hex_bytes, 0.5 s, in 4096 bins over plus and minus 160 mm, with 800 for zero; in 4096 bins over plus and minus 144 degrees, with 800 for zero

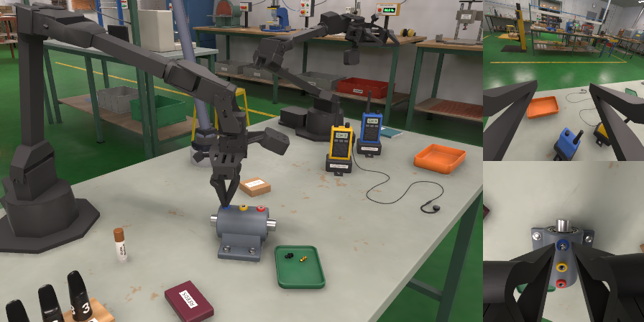R -29 358 658, 0 100 0, 5 0 100, 21. L 428 129 1175, 43 25 -87, -88 -8 -46, 66. Camera 1250, 0 39 92, 100 0 0

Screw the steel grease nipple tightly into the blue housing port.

7F57F98008027FD7FCFFF800800800800800800000
